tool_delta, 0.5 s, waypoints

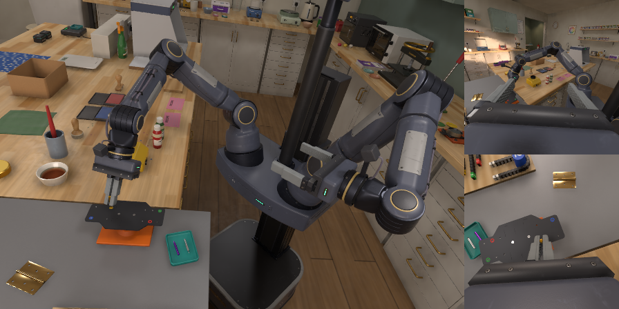R -245 611 568, -11 86 -50, -98 0 21, 5. L 185 361 512, -74 7 67, 67 3 74, 110. Camera 702, 8 59 81, 99 -14 0

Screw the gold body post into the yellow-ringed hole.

R501500498504495492515 L500500500500500500500
